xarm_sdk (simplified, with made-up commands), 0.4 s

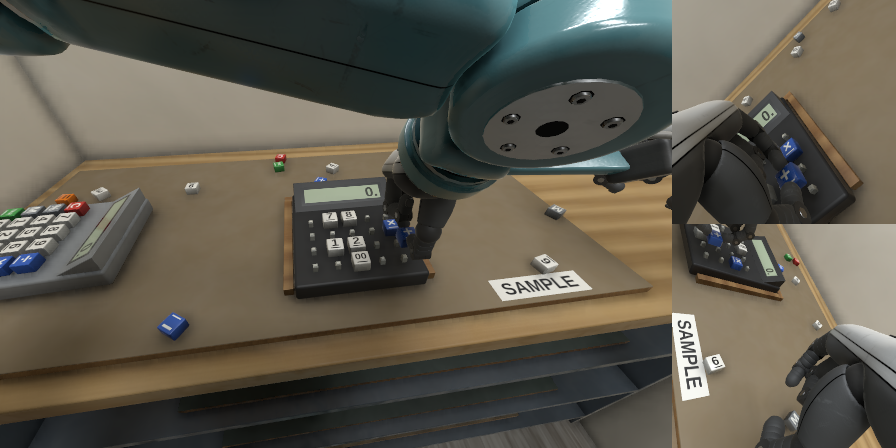R 515 -350 964, 0 0 -100, 67 74 0, 21, tips 17 21 106, 17 72 108, 7 43 74. L 485 -78 934, 0 1 -100, -99 -14 0, 7, tips 18 -31 107, 18 -61 108, 7 -44 63. Base. Head 0 40. Camera 264 0 1142, 76 0 -64, 0 -100 0
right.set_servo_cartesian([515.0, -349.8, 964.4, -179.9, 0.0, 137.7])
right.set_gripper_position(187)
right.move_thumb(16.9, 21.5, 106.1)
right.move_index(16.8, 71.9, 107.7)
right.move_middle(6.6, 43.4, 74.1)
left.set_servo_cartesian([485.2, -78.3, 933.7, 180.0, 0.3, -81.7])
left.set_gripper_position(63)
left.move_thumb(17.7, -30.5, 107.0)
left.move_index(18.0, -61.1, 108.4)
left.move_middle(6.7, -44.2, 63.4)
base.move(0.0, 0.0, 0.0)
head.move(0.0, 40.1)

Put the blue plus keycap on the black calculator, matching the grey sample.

right.set_servo_cartesian([515.2, -349.5, 964.5, -180.0, 0.0, 137.7])
right.set_gripper_position(193)
right.move_thumb(16.1, 21.9, 106.6)
right.move_index(16.2, 71.8, 108.0)
right.move_middle(6.6, 43.4, 73.4)
left.set_servo_cartesian([484.8, -79.6, 932.3, 180.0, 0.0, -81.7])
left.set_gripper_position(0)
left.move_thumb(17.4, -33.3, 105.2)
left.move_index(19.0, -55.5, 105.9)
left.move_middle(6.7, -44.3, 63.3)
head.move(-0.1, 40.1)
